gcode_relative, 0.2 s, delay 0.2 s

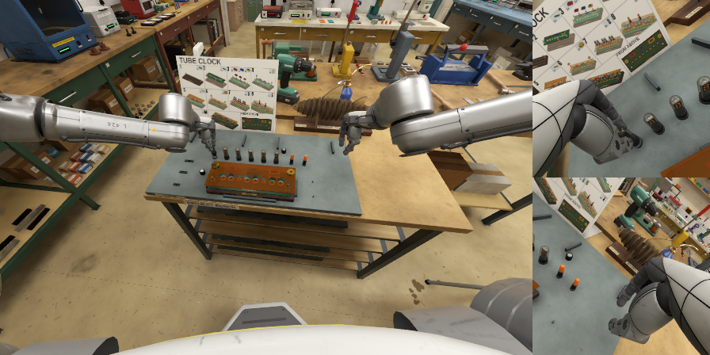R 567 -280 167, 0 0 -100, 100 -1 0, 10, tips 15 32 134, 17 70 135, 7 47 80, -11 43 71. L 698 160 87, 0 0 -100, -98 19 0, 3, tips 16 -36 134, 17 -64 135, 7 -47 73, -11 -44 64. Base. Head -4 50. Camera 134 -6 556, 64 -5 -77, -7 -100 0

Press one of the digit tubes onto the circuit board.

T1 G91 G1 X0.0 Y0.0 Z0.0 A0.0 B0.0 C0.0 S10.7
T2 G91 G1 X-38.7 Y-13.3 Z20.5 A0.0 B0.0 C0.0 S0.0
T2 M100 (middle) 0.1 -1.1 -2.8
T2 M100 (ring) 0.0 -0.8 -1.0
